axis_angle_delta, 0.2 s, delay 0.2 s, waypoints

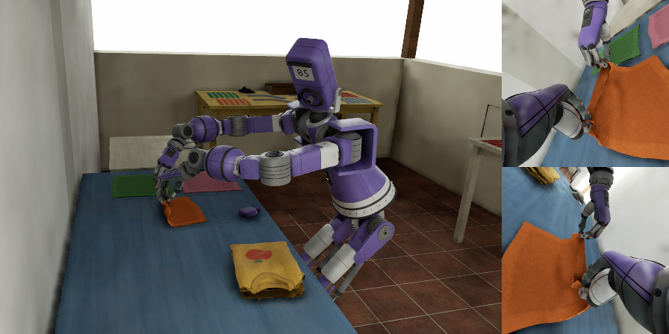R 666 -187 902, 32 -5 -95, 41 91 9, 0, tips 18 44 121, 22 60 125, 4 60 125, -12 55 122. L 667 2 902, 24 3 -97, -65 74 -14, 0, tips 16 -43 122, 21 -57 125, 4 -58 125, -12 -53 122. Base. Camera 820 1525 1560, -27 -91 -32, -96 27 5

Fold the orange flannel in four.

right position: -0.2 -0.1 -0.2; rotation: 0.38 0.70 0.61 0.7; gripper: 0.0; thumb: 0.0 1.6 -0.8; index: -0.2 -1.4 -0.6; middle: 0.0 -0.7 -0.3; ring: 0.0 0.0 0.0
left position: -0.4 0.0 -0.1; rotation: 0.06 -0.33 0.94 0.1; thumb: 0.2 -1.9 -1.0; index: -0.1 1.3 -0.6; middle: 0.0 0.6 -0.3; ring: 0.0 -0.1 0.0
base: 0.0 0.0 0.0
